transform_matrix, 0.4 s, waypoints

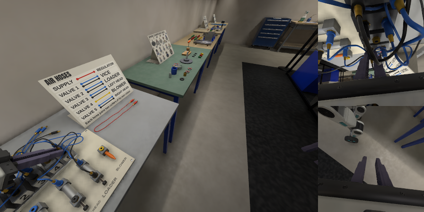R 269 -462 195, 0 34 -94, 100 0 1, 27. L 336 400 91, 63 -35 -70, 49 87 0, 13. Base. Head -1 44. Camera 150 -3 514, 72 -1 -69, -1 -100 0
right matrix: -0.003 1.000 0.004 0.269 0.940 0.001 0.341 -0.462 0.341 0.005 -0.940 0.195; gripper: 0.027
left matrix: -0.607 0.487 0.627 0.336 0.341 0.873 -0.348 0.400 -0.717 0.003 -0.697 0.091; gripper: 0.013
base: 0.000 0.000 0.000
head: -0.015 0.763

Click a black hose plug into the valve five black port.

right matrix: -0.002 1.000 0.002 0.270 0.941 0.001 0.340 -0.461 0.340 0.003 -0.941 0.195
left matrix: -0.619 0.489 0.615 0.337 0.343 0.873 -0.347 0.401 -0.706 -0.004 -0.708 0.092; gripper: 0.000
